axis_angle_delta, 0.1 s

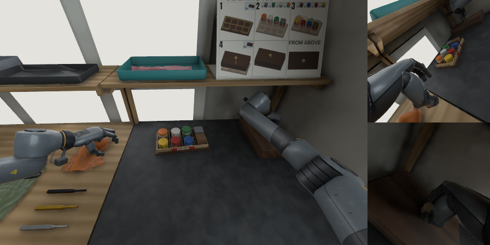R 730 -407 83, 2 -9 -100, 26 -96 9, 13, tips 17 28 123, 25 61 125, 6 55 124, -13 40 60. L 515 341 127, 26 -17 -95, -80 51 -31, 53, tips 17 -12 124, 27 -81 125, 6 -81 125, -13 -40 66. Base. Head 3 38. Camera 137 4 564, 79 4 -62, 5 -100 0

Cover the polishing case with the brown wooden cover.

right position: 0.0 0.0 0.2; rotation: -0.24 -0.96 0.13 0.1; gripper: 0.0; thumb: 0.2 1.6 -0.5; index: -0.1 -1.0 -0.4; middle: 0.0 -0.6 -0.3; ring: 0.0 0.0 -0.2
left position: 0.0 0.0 0.0; gripper: 5.3; thumb: -0.1 0.0 0.0; index: 0.0 0.0 0.0; middle: 0.0 0.1 0.0; ring: 0.0 0.0 0.0
base: 0.0 0.0 0.0
